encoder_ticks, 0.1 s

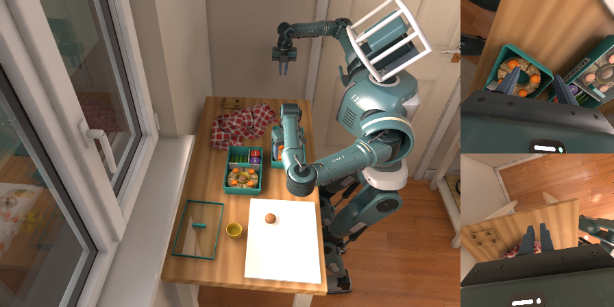R joints 120 84 -108 115 -82 100 -58, 359 -400 154, -1 0 -100, -100 1 1, 13. L joints 85 33 -84 122 -92 94 21, 348 85 84, 0 0 -100, 92 38 0, 68. Torso joints 416. Base. Camera 438 1136 1099, 9 -71 -70, -100 -10 -3
3411,3006,819,3358,1111,3182,1387,13,3014,2429,1088,3435,1000,3123,2282,68,416,0,0,2048

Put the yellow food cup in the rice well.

3411,3006,819,3358,1110,3182,1387,13,3011,2539,1096,3415,1000,3124,2107,69,416,0,0,2048
